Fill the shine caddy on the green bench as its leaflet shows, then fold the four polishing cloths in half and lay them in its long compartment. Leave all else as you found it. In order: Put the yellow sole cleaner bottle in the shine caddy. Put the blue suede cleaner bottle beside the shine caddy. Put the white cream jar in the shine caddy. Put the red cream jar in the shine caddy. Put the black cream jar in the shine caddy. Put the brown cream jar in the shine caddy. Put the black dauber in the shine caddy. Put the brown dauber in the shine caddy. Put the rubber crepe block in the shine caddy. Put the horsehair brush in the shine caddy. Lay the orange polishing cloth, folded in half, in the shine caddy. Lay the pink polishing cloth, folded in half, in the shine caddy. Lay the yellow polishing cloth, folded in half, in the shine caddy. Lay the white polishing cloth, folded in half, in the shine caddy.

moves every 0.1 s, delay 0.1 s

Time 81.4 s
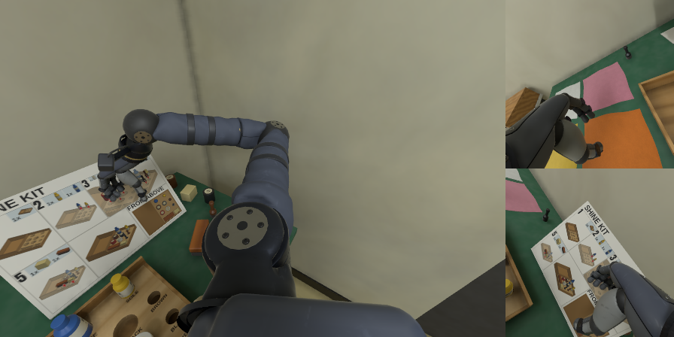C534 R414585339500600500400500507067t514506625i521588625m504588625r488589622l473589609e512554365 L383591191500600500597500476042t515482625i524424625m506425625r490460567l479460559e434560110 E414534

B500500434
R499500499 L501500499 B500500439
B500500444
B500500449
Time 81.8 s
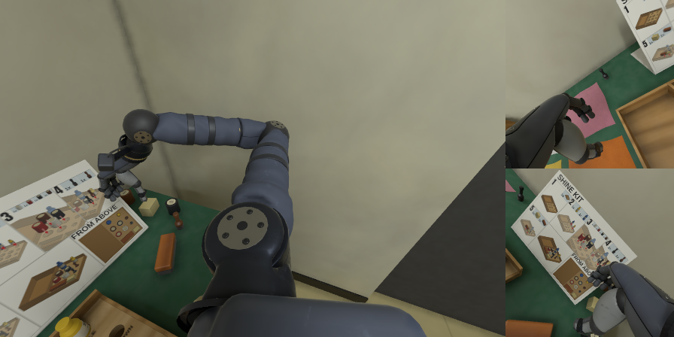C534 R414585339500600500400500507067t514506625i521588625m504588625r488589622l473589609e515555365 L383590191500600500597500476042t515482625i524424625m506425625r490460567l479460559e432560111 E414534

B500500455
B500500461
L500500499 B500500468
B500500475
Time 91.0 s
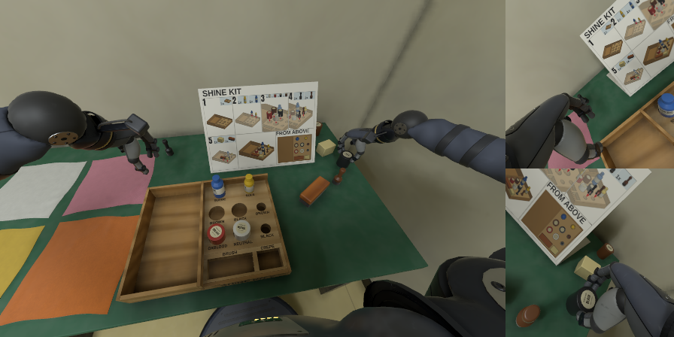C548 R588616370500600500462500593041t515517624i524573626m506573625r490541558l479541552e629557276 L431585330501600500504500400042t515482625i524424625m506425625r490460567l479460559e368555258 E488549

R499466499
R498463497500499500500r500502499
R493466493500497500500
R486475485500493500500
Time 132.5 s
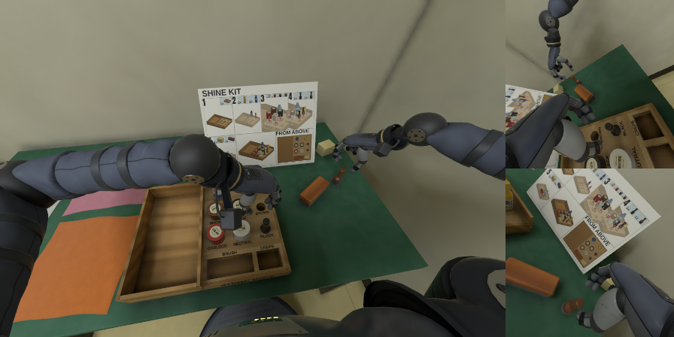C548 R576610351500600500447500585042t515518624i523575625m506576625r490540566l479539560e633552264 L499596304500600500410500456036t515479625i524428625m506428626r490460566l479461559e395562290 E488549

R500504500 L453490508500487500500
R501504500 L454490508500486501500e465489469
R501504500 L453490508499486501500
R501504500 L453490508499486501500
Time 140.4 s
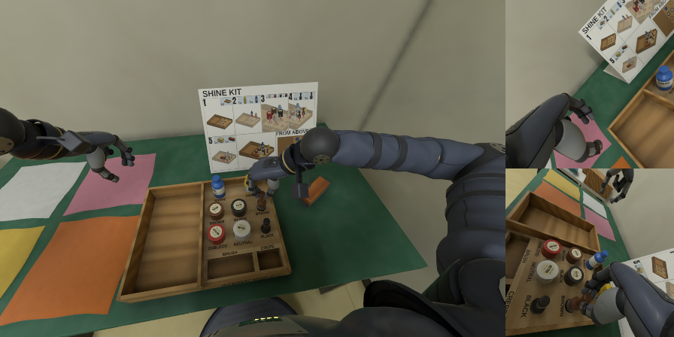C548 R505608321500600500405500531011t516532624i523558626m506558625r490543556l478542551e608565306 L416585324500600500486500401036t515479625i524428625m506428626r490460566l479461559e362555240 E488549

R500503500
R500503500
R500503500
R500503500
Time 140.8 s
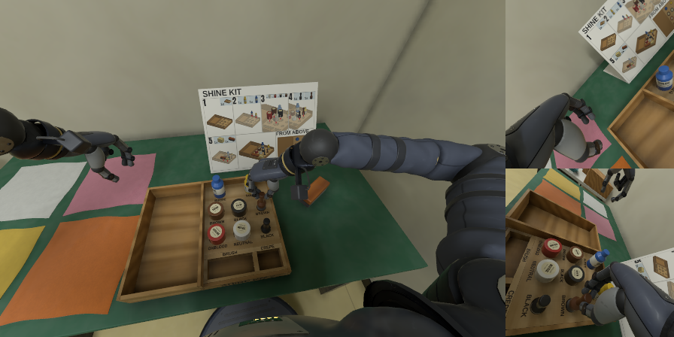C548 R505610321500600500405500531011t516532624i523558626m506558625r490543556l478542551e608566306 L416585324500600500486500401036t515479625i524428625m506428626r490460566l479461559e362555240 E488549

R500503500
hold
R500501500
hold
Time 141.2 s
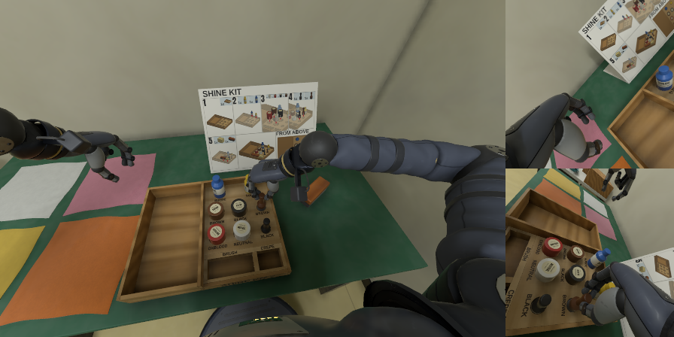C548 R505611321500600500405500531011t516532624i523558626m506558625r490543556l478542551e608566306 L416585324500600500486500401036t515479625i524428625m506428626r490460566l479461559e362555240 E488549

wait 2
R500501500
R500503500
R500505500
R500506499
R500507499
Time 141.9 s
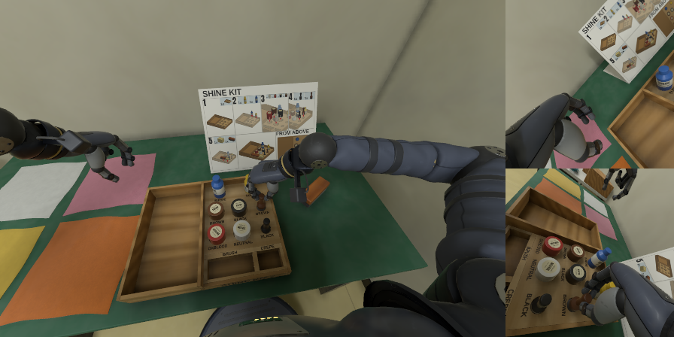C548 R505612321500600500405500531011t516532624i523558626m506558625r490543556l478542551e608567306 L416585324500600500486500401036t515479625i524428625m506428626r490460566l479461559e362555240 E488549

R500507500
R500505500
R500503500
hold
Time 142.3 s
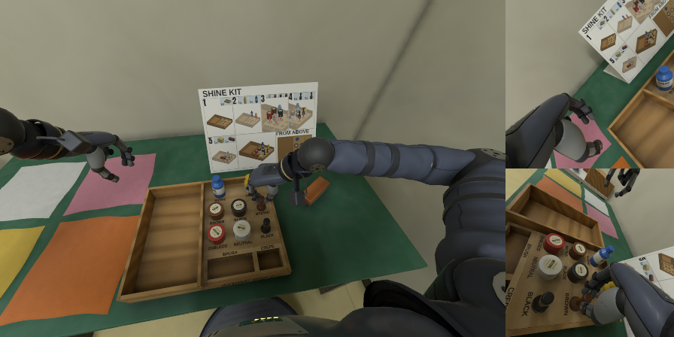C548 R505615321500600500405500531011t516532624i523558626m506558625r490543556l478542551e608568305 L416585324500600500486500401036t515479625i524428625m506428626r490460566l479461559e362555240 E488549

hold
hold
R500500500t500504499i500497499m500498499
Rt499500500i500499500m500499500
Rt500498500i500502500m500501500
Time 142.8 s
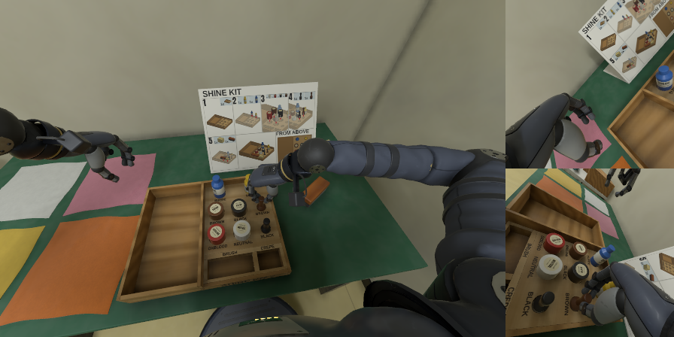C548 R505615321500600500405500531011t516532624i524558626m506558625r490543556l478542551e608568305 L416585324500600500486500401036t515479625i524428625m506428626r490460566l479461559e362555240 E488549

Rt500498500i500503500m500503500
Rt500497500i500505500m500504500
Rt500493500i500510500m500509500r500499502l500499501
Rt500493500i500511500m500510500r500496503l501498505
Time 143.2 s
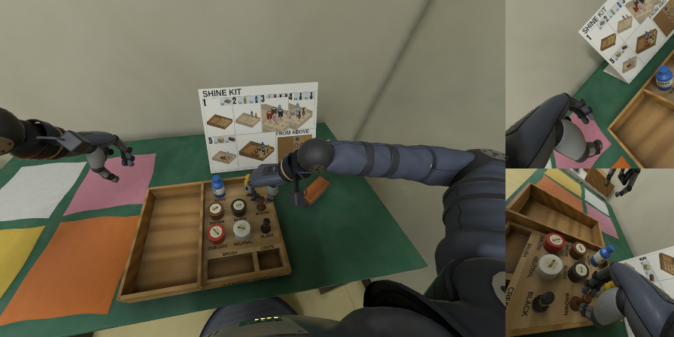C548 R505615321500600500405500531019t515529625i524562626m506562625r490543556l478542551e608568305 L416585324500600500486500401036t515479625i524428625m506428626r490460566l479461559e362555240 E488549

Rr500499505l500499503
Ri500503500r500499503l501499505
Rr500501505l501499504
hold
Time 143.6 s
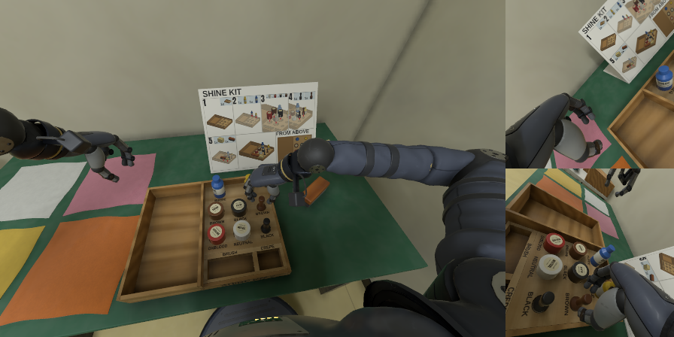C548 R505615321500600500405500531034t515523625i524571626m506571625r490541561l478540556e608568305 L416585324500600500486500401036t515479625i524428625m506428626r490460566l479461559e362555240 E488549

Rr500501503l500499502
Rr500500502
Rl500500501
Rr500499501
Rr500499501
hold
R500499500 L500499500
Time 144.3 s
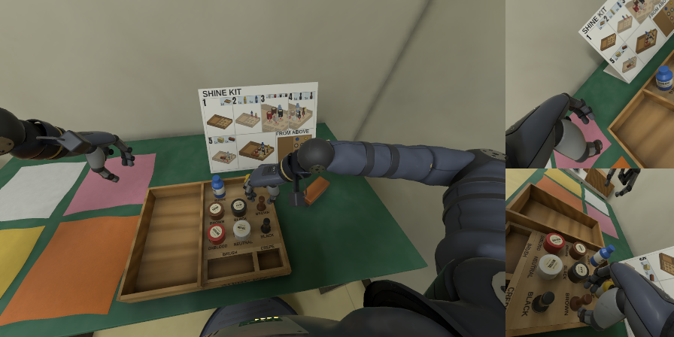C548 R505615321500600500405500531034t515522625i524571626m506571625r490540566l478539559e608568305 L416585324500600500486500401036t515479625i524428625m506428626r490460566l479461559e362555240 E488549

R500495500e500493501 L500495500e500494500
R500490500e500487501 L500490500e500488500
R500485499e500483500 L500484500e500484500
R501481499e499480499 L500480499e501481499
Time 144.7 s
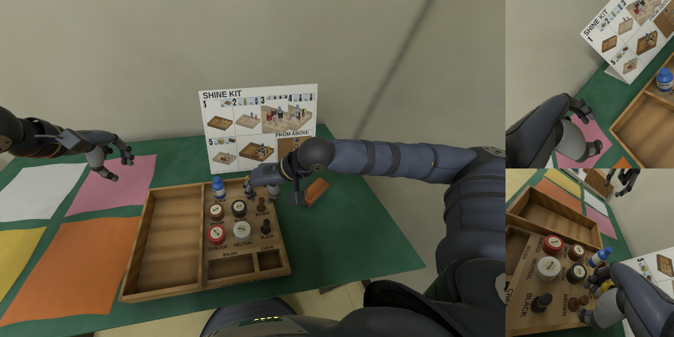C548 R505615321500600500405500531034t515522625i524571626m506571625r490540566l478539559e608567305 L416585324500600500486500401036t515479625i524428625m506428626r490460566l479461559e362554240 E488549

R500476500e500478500 L500476499e500477500
R500472500e500476501 L500473500e500476501
R500476500e500479501 L500477500e500479501
R500482500e500483500 L500482500e500483501
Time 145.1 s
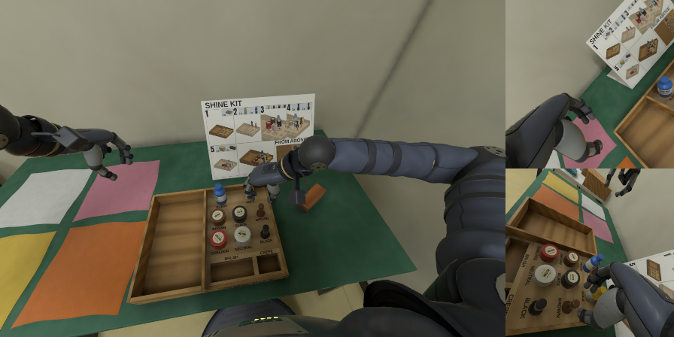C548 R505613321500600500405500531034t515522625i524571626m506571625r490540566l478539559e608566306 L416583324500600500486500401036t515479625i524428625m506428626r490460566l479461559e362553240 E488549

R500484500e500483500 L500483500e500483500
R500482500e500482500 L500482500e500482501
R500482500e500482500 L500482500e500483500
R500482500e500482500 L500482500e500482500
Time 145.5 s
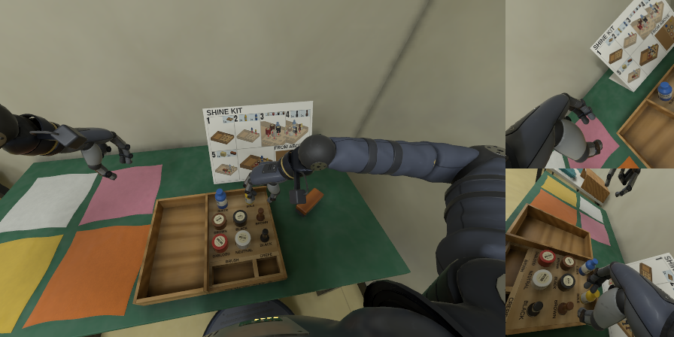C548 R505613320500600500405500531034t515522625i524571626m506571625r490540566l478539559e608567306 L416583324500600500486500401036t515479625i524428625m506428626r490460566l479461559e362554240 E488549

R500482500e500482500 L500482500e500481500
R500483500e500483500 L500483500e500482500
R500482500e500483500 L500483500e500483500
R500482500e500482500 L500482500e500483501
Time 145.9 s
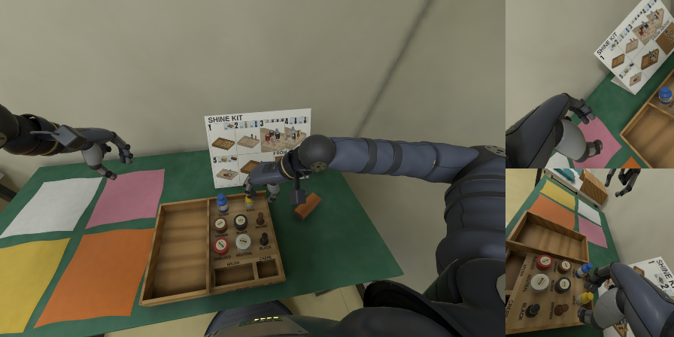C548 R505613321500600500405500531034t515522625i524571626m506571625r490540566l478539559e608567306 L416583324500600500486500401036t515479625i524428625m506428626r490460566l479461559e362554240 E488549

R500482500e500481500 L500481500e500482500
R500482500e500481500 L500482500e500481500
R500482500e500482500 L500482500e500481500
R500481500e500482500 L500481499e500482500
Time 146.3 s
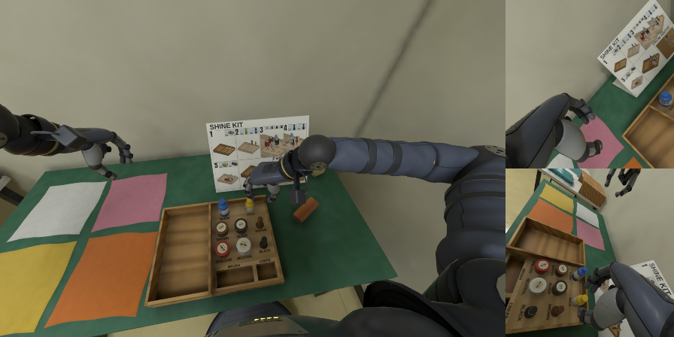C548 R505613321500600500405500531034t515522625i524571626m506571625r490540566l478539559e608567306 L416583324500600500486500401036t515479625i524428625m506428626r490460566l479461559e362555240 E488549

R500482500e500482500 L500482499e500482500
R500483499e500482500 L501483500e500482500
R500483500e500483500 L500482500e500482501
R500482500e500483500 L500482500e500482501
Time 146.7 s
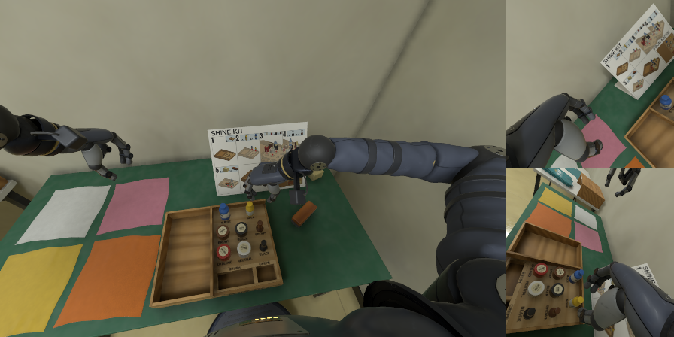C548 R505613321500600500405500531034t515522625i524571626m506571625r490540566l478539559e608566306 L416583324500600500486500401036t515479625i524428625m506428626r490460566l479461559e362554240 E488549

R500482500e500483500 L500483500e500483500
R500482500e500482500 L500483500e500483500
R500484500e500482500 L500483500e500482500
R500487500e500484499 L500487500e500483499
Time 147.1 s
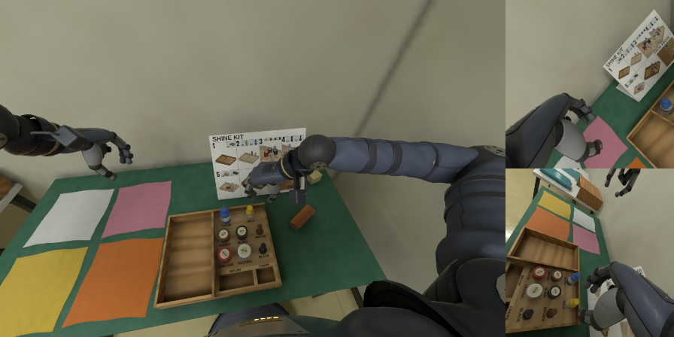C548 R505613321500600500405500531034t515522625i524571626m506571625r490540566l478539559e608567306 L416583324500600500486500401036t515479625i524428625m506428626r490460566l479461559e362555240 E488549

R501492500e500488499 L500492500e501488498
Re500496499
hold
hold
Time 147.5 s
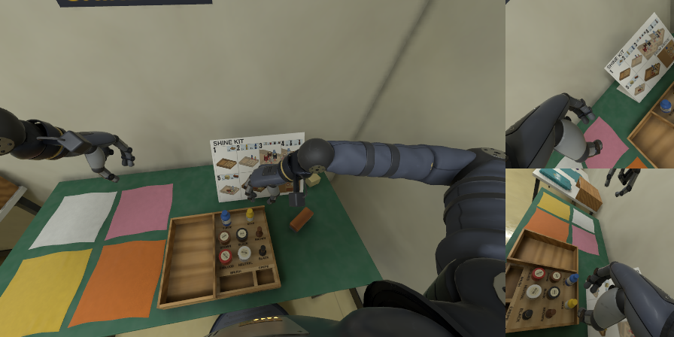C548 R505615321500600500405500531034t515522625i524571626m506571625r490540566l478539559e608567305 L416585324500600500486500401036t515479625i524428625m506428626r490460566l479461559e361555240 E488549

hold
hold
R503501502500501500500t500495500i500505500m500505500
R507503505500502500500t500486500i500513500m500514500
R512505508500503500500t500485500i500515500m500515500
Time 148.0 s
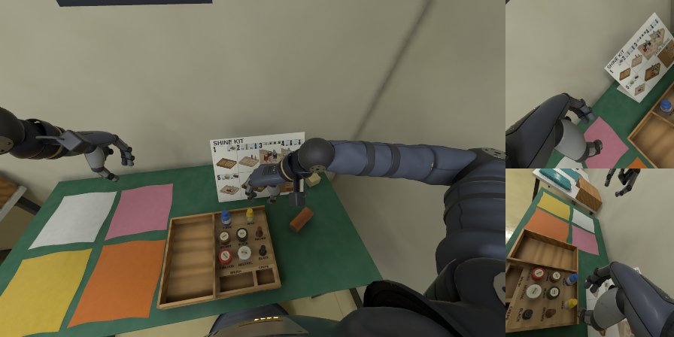C548 R506615321500600500405500531036t515521625i524572626m506572625r490540566l478539559e609567305 L416585324500600500486500401036t515479625i524428625m506428626r490460566l479461559e362554240 E488549

R515507511500504500500
R519509514500506500500
R523511518500507500500
R528513521500508500500
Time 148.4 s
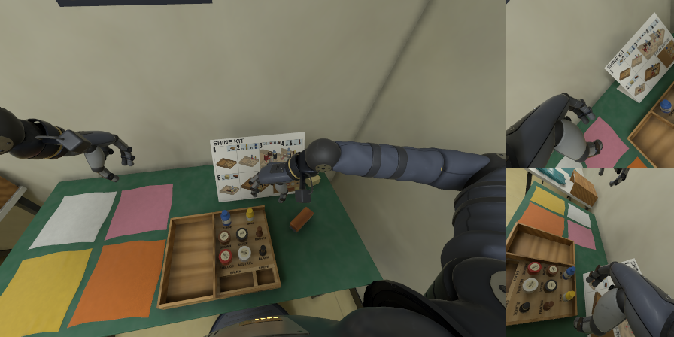C548 R513619327500600500408500538065t515507625i524587626m506587625r490540566l478539559e615567299 L416585324500600500486500401036t515479625i524428625m506428626r490460566l479461559e362554240 E488549

R531515523500509500500
R532516524500509500500
R532516524500509499500
R531515524501510499500
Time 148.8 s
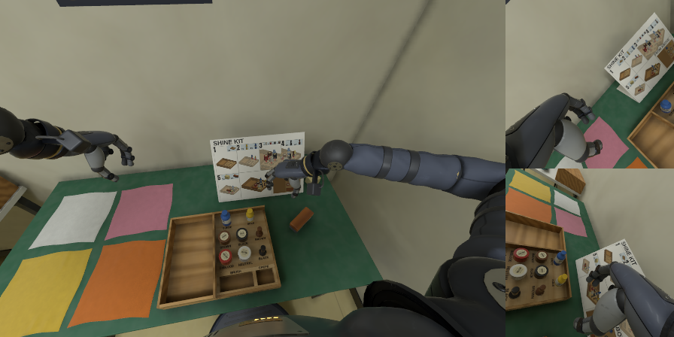C548 R527626336500600500413500550066t515507625i524587626m506587625r490540566l478539559e620566292 L416585324500600500486500401036t515479625i524428625m506428626r490460566l479461559e361554240 E488549

R531516524501510500500
R532516524500509500500
R532516524500509500500
R532515524500509500500
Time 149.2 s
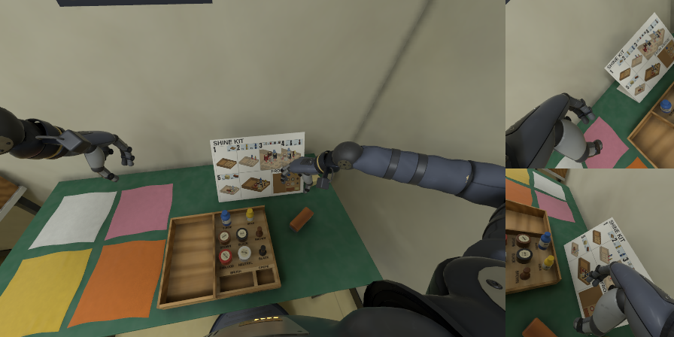C548 R540632347500600500421500562066t515507625i524587626m506587625r490540566l478539559e623566287 L416585324500600500486500401036t515479625i524428625m506428626r490460566l479461559e362554240 E488549

R532515524500509500500e502497497
R532515524500510500500
R531515525501510499500
R531516524501509499500
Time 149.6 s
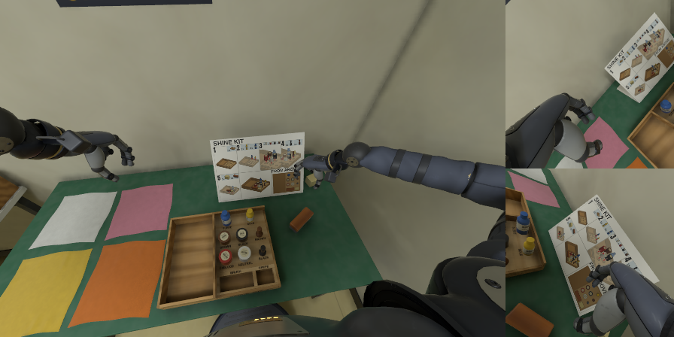C548 R554639357500600500431500572066t515507625i524587626m506587625r490540566l478539559e624566286 L416585324500600500486500401036t515479625i524428625m506428626r490460566l479461559e361555240 E488549

R529516525501509500500
R525519527500508500500
R521522529500508500500
R517524530500507500500
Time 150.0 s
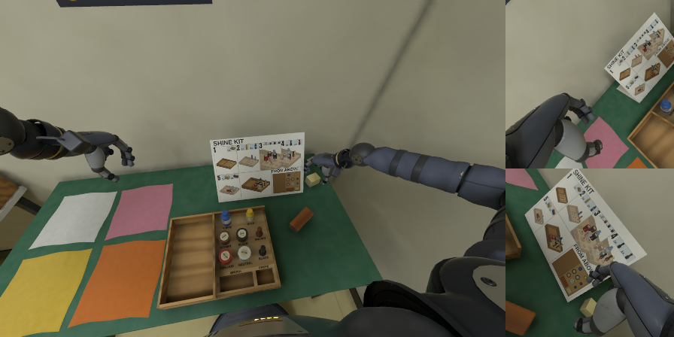C548 R565646367500600500439500580066t515507625i524587626m506587625r490540566l478539559e622568288 L416585324500600500486500401036t515479625i524428625m506428626r490460566l479461559e361555240 E488549

R514524531501507500500
R513525532501507499500
R513525532500507499500
R513526530500506500500
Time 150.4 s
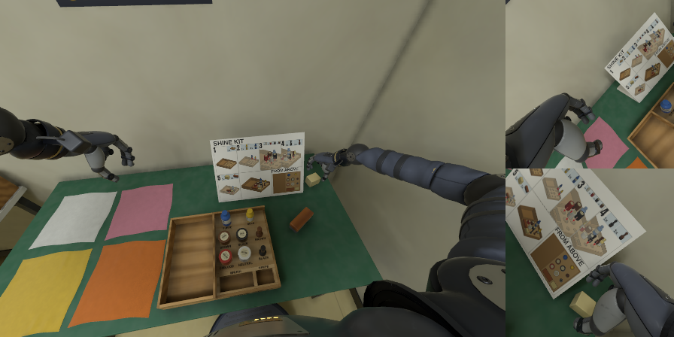C548 R572658382500600500449500586066t515507625i524587626m506587625r490540566l478539559e613577297 L416585324500600500486500401036t515479625i524428625m506428626r490460566l479461559e361554240 E488549

R512528527501505500500
R508529518501504499500e477518514
R504528509
R501525504
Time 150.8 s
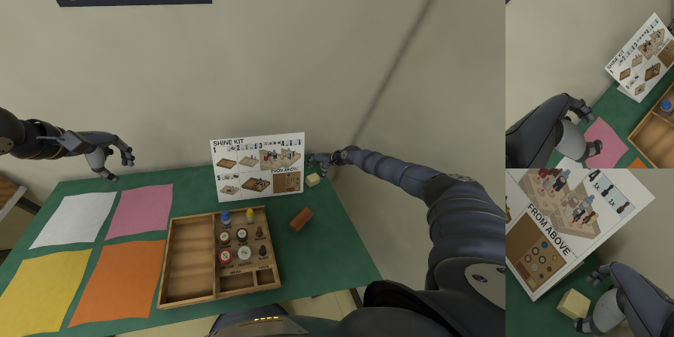C548 R576669391500600500455500589066t515507625i524587626m506587625r490540566l478539559e605583302 L416585324500600500486500401036t515479625i524428625m506428626r490460566l479461559e361554239 E488549

R500522500
R500517500
R500512500
R500506500500501500500
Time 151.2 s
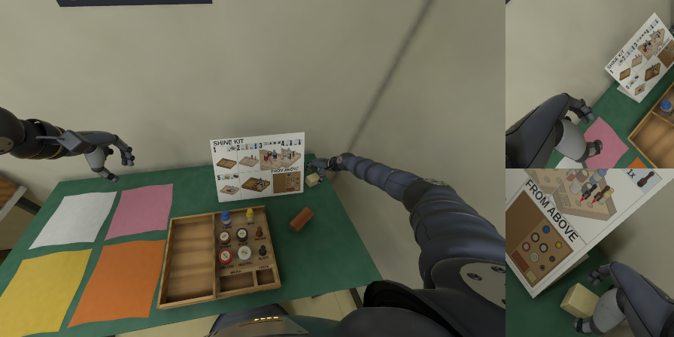C548 R577679392501600500455500589066t515507625i524587626m506587625r490540566l478539559e598591304 L416585324500600500486500401036t515479625i524428625m506428626r490460566l479461559e361554240 E488549

hold
hold
hold
hold
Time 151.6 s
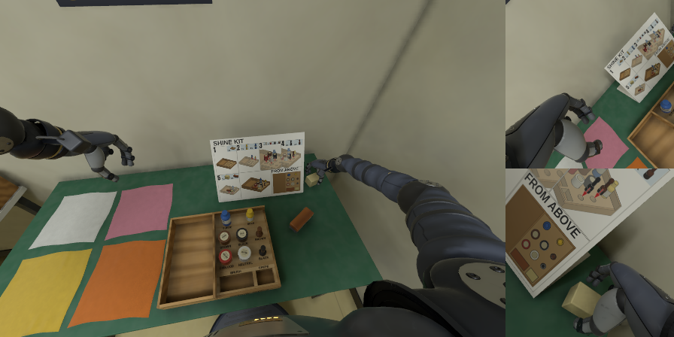C548 R577680392501600500456500590066t515507625i524587626m506587625r490540566l478539559e598591304 L416585324500600500486500401036t515479625i524428625m506428626r490460566l479461559e362554240 E488549

Rt500504500i500497500m500496500
Rt500505500m500495500
Ri500496500m500495500
Rt500504500i500496500m500495500
Rt500504500i500496500m500495500
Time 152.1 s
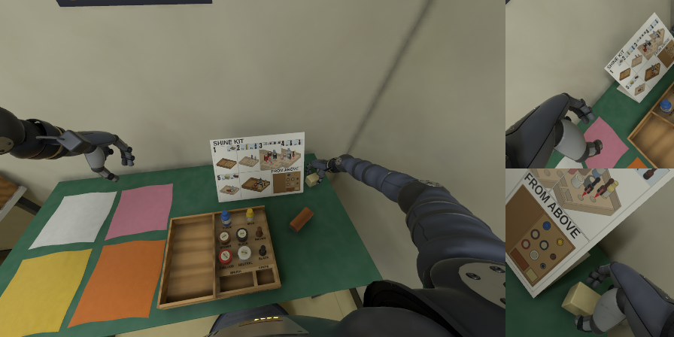C548 R577680392501600500456500590057t515511625i524584626m506582625r490540566l478539559e598591304 L416585324500600500486500401036t515479625i524428625m506428626r490460566l479461559e362554240 E488549

Ri500495500m500495500
Rt500504500i500495500m500495500
Rt500504500i500495500m500495500
Rt500504500i500494500m500495500
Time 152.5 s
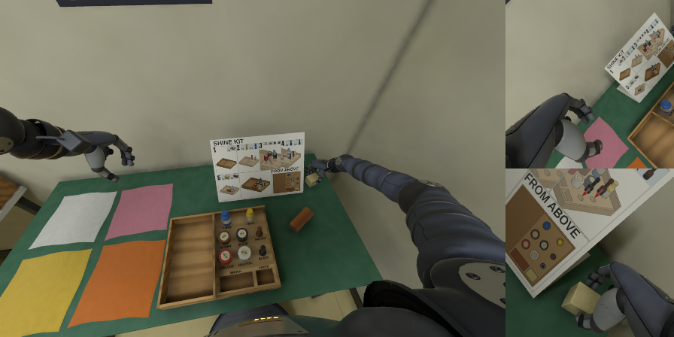C548 R577680392501600500456500590045t515516625i524577626m506575625r490540566l478539559e598591304 L416585324500600500486500401036t515479625i524428625m506428626r490460566l479461559e362554240 E488549

Rt500504500i500494500m500495500
Rt500499500i500494500m500499500
Rt500502499i500498499m500499499
Rt500507499i500497499m500497499r500500499l500500499
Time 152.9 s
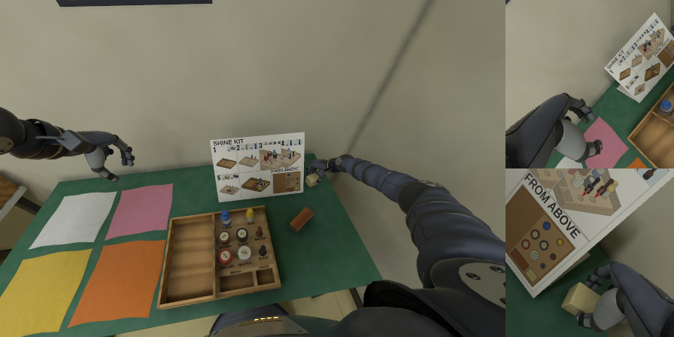C548 R577680392501600500456500590042t515515625i524572626m506573626r490540566l478539559e598591304 L416585324500600500486500401036t515479625i524428625m506428626r490460566l479461559e362554240 E488549

Rt501512498i499497499m500495498r500500497l501500497
R500500500m500496499
Ri499496499m500495499r500500497l501501497
Rt500509499i500495499r500500497l501501498
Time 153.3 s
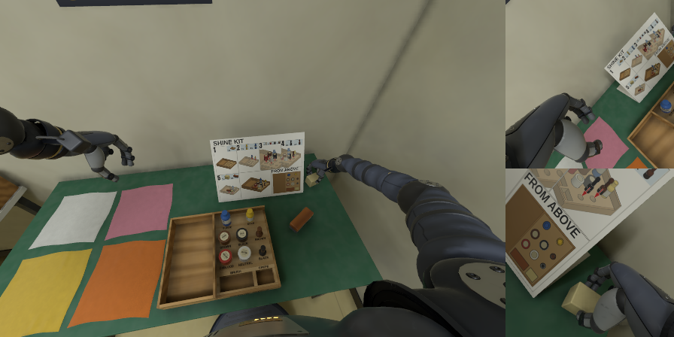C548 R577680392501600500456500590040t515518624i523572625m506572625r490540563l479539557e598591304 L416585324500600500486500401036t515479625i524428625m506428626r490460566l479461559e361554240 E488549

Rl500500498
Rr500500497l500500498
R500499500
R501495500r500501497l500501498
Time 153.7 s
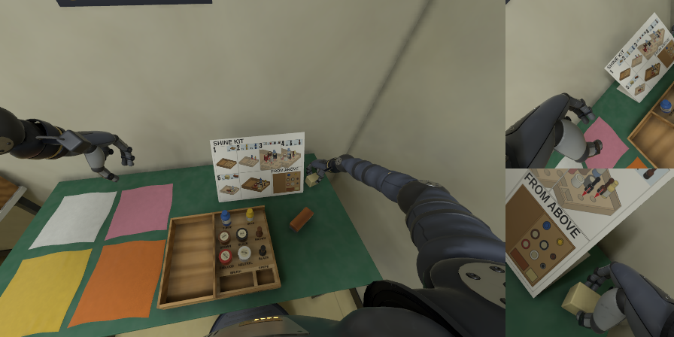C548 R577680392501600500456500590040t515517624i524572625m507572625r490540559l479540554e598591304 L416585324500600500486500401036t515479625i524428625m506428626r490460566l479461559e362554240 E488549

R501490499
R502484498
R503479497t501509499r499501498l500501498
R504476493
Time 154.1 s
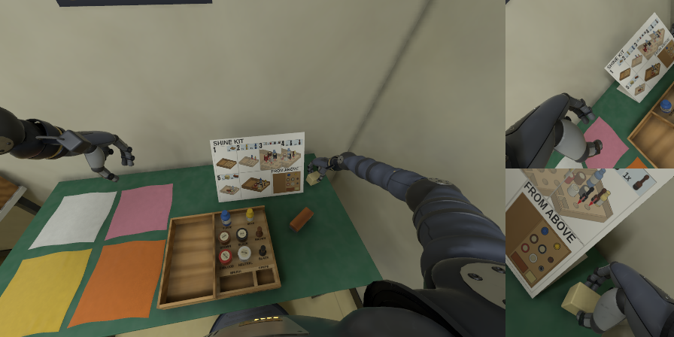C548 R578673391501600500456500590040t515517624i524572625m507572625r490541557l478541552e603587302 L416585324500600500486500401036t515479625i524428625m506428626r490460566l479461559e362554240 E488549

R505477487
R507482476r500502499e528476483
R508487465500501501500
R509490459
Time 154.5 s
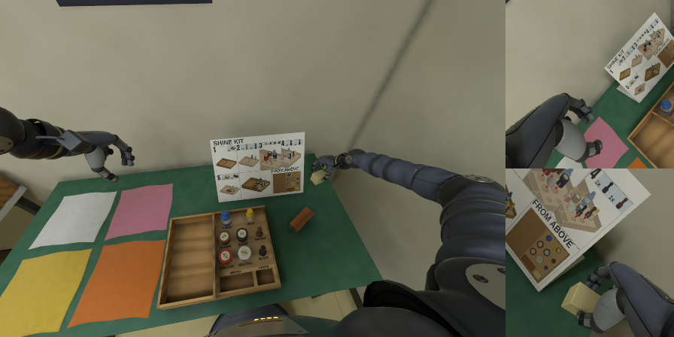C548 R580666384501600500456500590040t515517624i524572625m507572625r490543556l478542551e611580298 L416585324500600500486499401036t515479625i524428625m506428626r490460566l479461559e362554239 E488549

R509491457500501501500
R508492457500502500500
R505493456499502500500
R497495458499502501500
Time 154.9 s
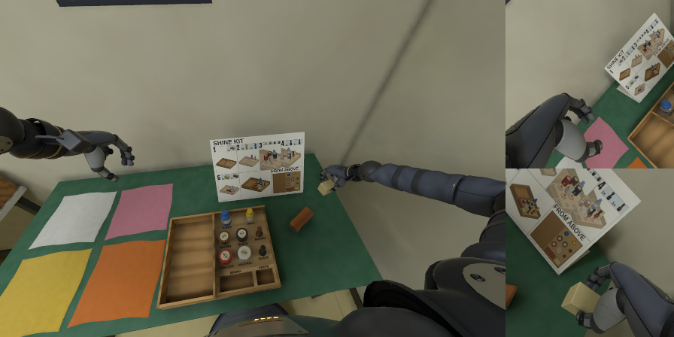C548 R584662363500600501459499591040t515517624i524572625m507572625r490543556l478542551e625569283 L416585324500600500486500401036t515479625i524428625m506428626r490460566l479461559e361554240 E488549

R489497459499502501500
R482499460499503500500
R479500461500504500500
R478500462500504500500
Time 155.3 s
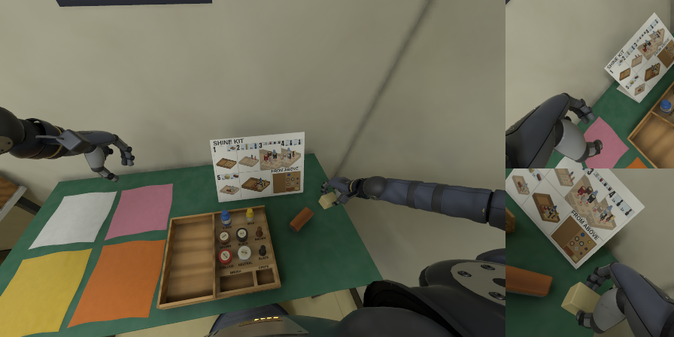C548 R577661346500600500463500593040t515517624i524572625m507572625r490543556l478542551e629566275 L416585324500600500486500401036t515479625i524428625m506428626r490460566l479461559e361554240 E488549

R478500462500504500500
R478500462500504500500
R478500461500503500500
R478500461500503500500
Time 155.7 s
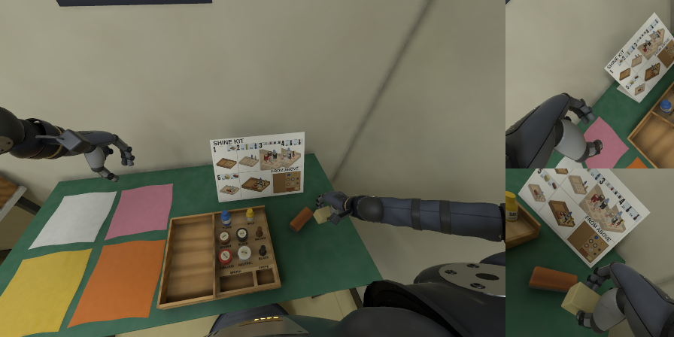C548 R569661332500600501467499595040t515517624i524572625m507572625r490543556l478542551e630565272 L416585324500600500486500401036t515479625i524428625m506428626r490460566l479461559e362554240 E488549

R478500461499503501500
R478500461499504501500
R478500461500504500500
R476500463500503500500
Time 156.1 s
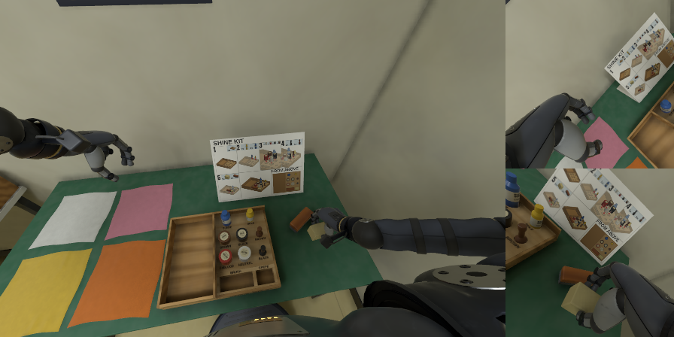C548 R559661315500600500472499596040t515517624i524572625m507572625r490543556l478542551e630567270 L416585324500600500486500401036t515479625i524428625m506428626r490460566l479461559e362554240 E488549

R473500466499503500500e493522505
R468500472499503499500e488531509
R463500477499502499500e483540510
R461501478499502500500e478544509
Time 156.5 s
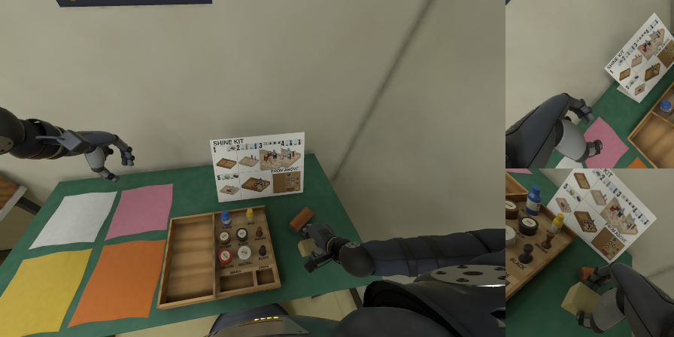C548 R547661302500600500477500597040t515517624i524572625m507572625r490543556l478542551e627577272 L416585324500600500486500401036t515479625i524428625m506428626r490460566l479461559e361555240 E488549

R460500479499503500500
R460500480499503500500
R460500480499502499500
R461500480500502499500
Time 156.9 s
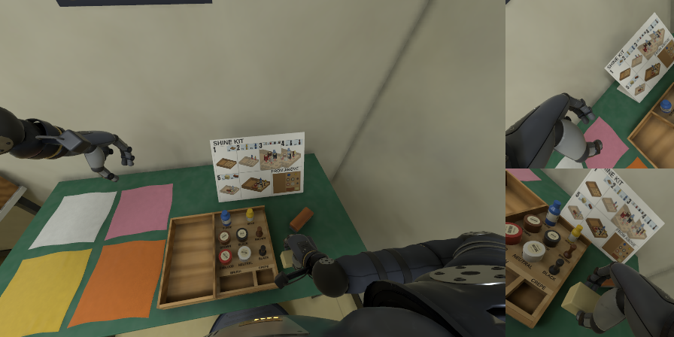C548 R527661292500600499481501598040t515517624i524572625m507572625r490543556l478542551e612602275 L416585324500600500486500401036t515479625i524428625m506428626r490460566l479461559e361554240 E488549

R461501480500503500500e459542499
R467505483e463533499
R475509488499501500500
R484513493
